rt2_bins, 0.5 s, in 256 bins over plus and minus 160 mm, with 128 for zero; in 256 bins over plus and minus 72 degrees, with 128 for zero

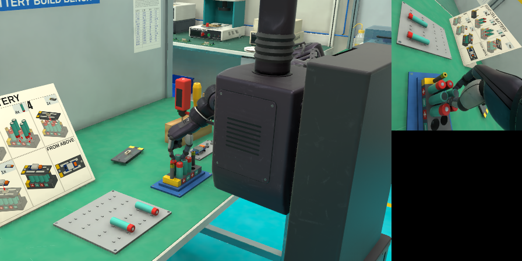R 446 -225 82, 12 -5 -99, 63 78 4, 7, tips 13 26 105, 13 53 106, 6 38 53, -8 36 47, -18 35 43. Base. Camera -317 674 605, 58 -74 -35, -78 -62 3

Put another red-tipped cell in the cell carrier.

0 128 128 128 128 128 128 214 128 124 128 128 132 128 128 128 128 128 128 128 128 128 128 128 128 128
